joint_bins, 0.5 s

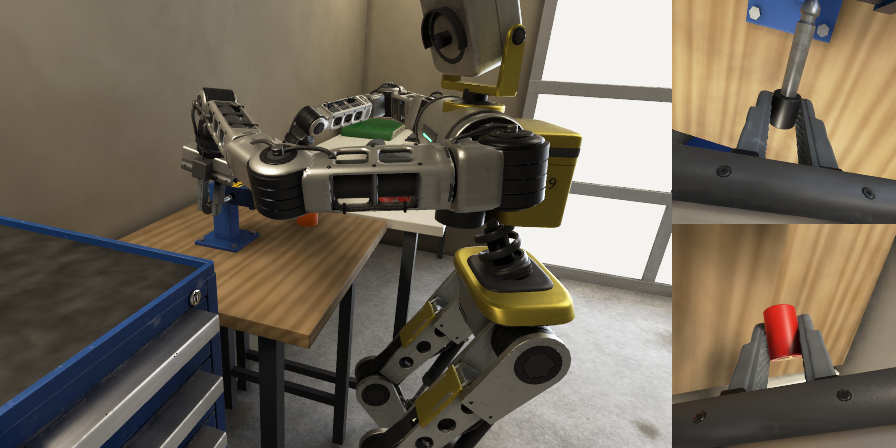R joints 102 80 -110 124 62 -61 132, 449 -329 85, 53 0 -85, 84 18 52, 25. L joints 83 2 -72 68 72 -92 133, 527 -56 123, 17 -15 -98, -92 32 -21, 22. Torso joints 338. Base. Camera 282 782 426, -1 -93 -37, -100 0 4

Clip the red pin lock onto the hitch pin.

119 148 135 127 165 193 124 0 128 128 128 129 128 128 129 0 128 128 128 128
